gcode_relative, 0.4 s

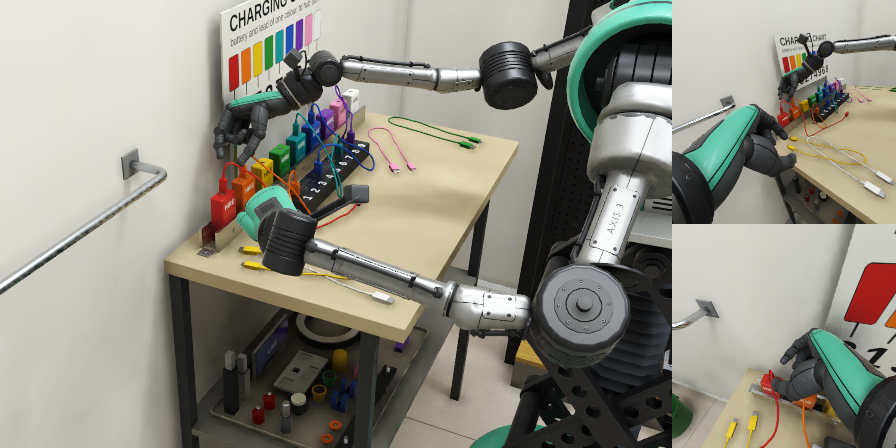R 672 100 153, 6 62 -78, 100 0 7, 14, tips 15 26 125, 15 67 125, 7 44 74, -9 40 66, -22 39 59. L 456 299 162, 7 -62 -78, -78 45 -43, 14, tips 15 -27 125, 15 -68 126, 7 -43 74, -10 -41 66, -21 -39 60. Base. Camera 17 1188 744, 33 -80 -50, -91 -40 4

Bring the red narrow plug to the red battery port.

T1 G91 G1 X0.7 Y13.5 Z-25.4 A0.0 B0.0 C0.0 S14.3
T2 G91 G1 X0.0 Y0.0 Z0.0 A0.0 B0.0 C0.0 S13.7
